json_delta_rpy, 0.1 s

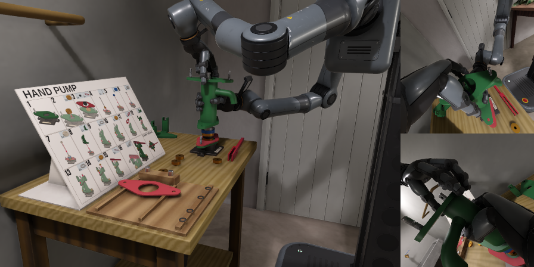R 477 172 174, -5 100 1, 100 5 2, 22, tips 17 28 121, 26 70 123, 6 62 123, -14 67 120. L 480 153 242, -20 0 -98, -8 100 1, 90, tips 17 6 124, 28 -100 125, 6 -100 124, -13 -40 67. Base. Camera 98 1086 326, 39 -88 -26, -91 -41 1

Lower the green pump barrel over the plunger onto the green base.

{"right": {"grip": 0.07}, "left": {"position": {"x": 5.1, "y": 0.6, "z": 10.5}}}
